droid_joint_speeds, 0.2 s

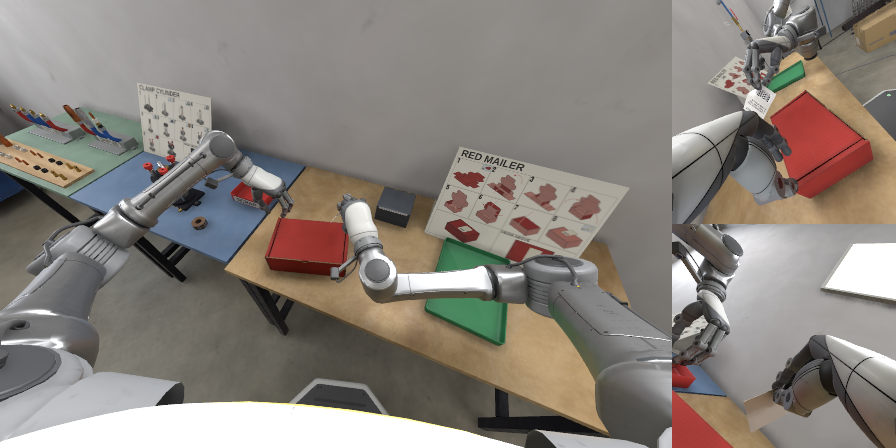R joints 48 34 -89 112 -48 -75 103, 579 36 196, 77 27 -58, 54 19 82, 0, tips 17 43 133, 25 54 135, 7 55 134, -11 47 60. L joints 37 50 -28 101 92 -82 -49, 603 246 141, 0 -2 -100, 0 100 -2, 33, tips 15 -26 134, 25 -75 135, 7 -76 135, -11 -43 71. Torso joints 776. Base. Head 6 50. Camera 132 9 670, 64 7 -77, 11 -99 0

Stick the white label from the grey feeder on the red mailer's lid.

[0.09, -0.44, -0.07, -0.14, 0.05, -0.07, -0.12, 1.00, 0.000, 0.000, 0.000, 0.000, 0.000, 0.000, -0.005, -0.002, 0.001, 0.000, 0.000, 0.000, 0.01, 0.00, 0.00, 0.01, 0.01, -0.01, 0.01, 0.68, 0.000, 0.000, 0.000, 0.000, 0.000, 0.000, 0.000, 0.000, 0.000, 0.000, 0.000, 0.000, -0.006, 0.000, 0.000, 0.00, 0.00, 0.00]
